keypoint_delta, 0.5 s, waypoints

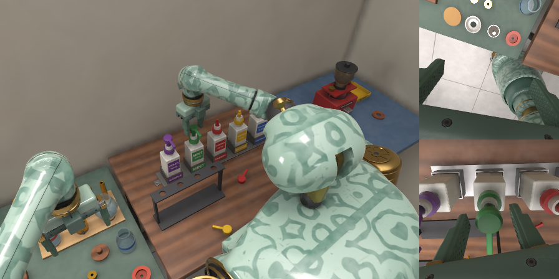R -43 785 840, -1 100 -1, 73 1 69, 52. L -274 664 361, 0 100 0, 79 0 61, 110. Base. Camera 993, 1 71 71, 100 -2 0

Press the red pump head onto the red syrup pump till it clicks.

R540470480513500489487500511 L500499500499501501500500499 B500500500
